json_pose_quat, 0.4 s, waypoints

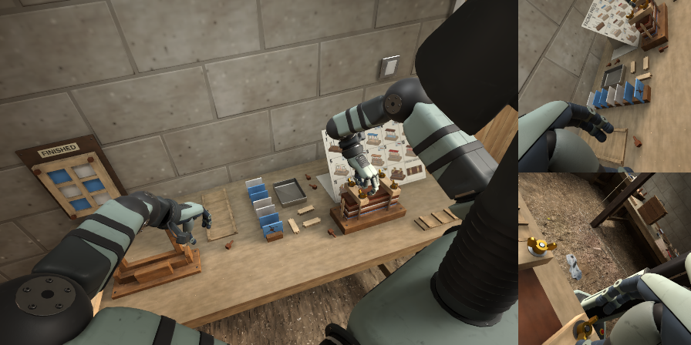R 434 -317 188, 0 0 -100, -100 2 0, 42, tips 13 12 105, 20 66 106, 5 67 105, -8 34 55. L 510 211 273, 1 0 -100, -54 84 0, 41, tips 13 -12 105, 20 -66 105, 5 -66 105, -8 -34 55. Base. Camera 30 254 779, 71 -35 -61, -52 -85 -12
{"right": {"position": [0.434, -0.317, 0.188], "rotation": [0.002, 0.701, -0.713, 0.000], "gripper": 0.042, "thumb": [0.013, 0.012, 0.105], "index": [0.020, 0.066, 0.106], "middle": [0.005, 0.067, 0.105], "ring": [-0.008, 0.034, 0.055]}, "left": {"position": [0.510, 0.211, 0.273], "rotation": [0.003, -0.279, 0.960, -0.001], "gripper": 0.041, "thumb": [0.013, -0.012, 0.105], "index": [0.020, -0.066, 0.105], "middle": [0.005, -0.066, 0.105], "ring": [-0.008, -0.034, 0.055]}, "base": [0.000, 0.000, 0.000]}

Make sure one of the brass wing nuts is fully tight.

{"right": {"position": [0.435, -0.319, 0.188], "rotation": [0.002, 0.701, -0.713, -0.001], "index": [0.020, 0.067, 0.106]}, "left": {"position": [0.511, 0.211, 0.273], "rotation": [0.002, -0.279, 0.960, -0.001], "index": [0.020, -0.067, 0.105], "middle": [0.005, -0.067, 0.105]}}
